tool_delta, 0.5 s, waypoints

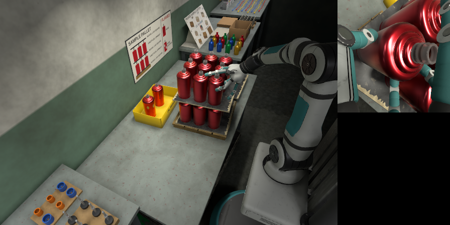R 223 667 910, -66 71 24, 34 0 94, 79, tips 0 -50 146, 95 -31 143, 29 41 147, -23 34 147, -89 -29 145. Base. Camera 1040, -5 69 73, 100 8 0

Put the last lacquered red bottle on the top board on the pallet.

R522502419497502512527t500489500i516496489m507508500r488514500l482494489 B500500500
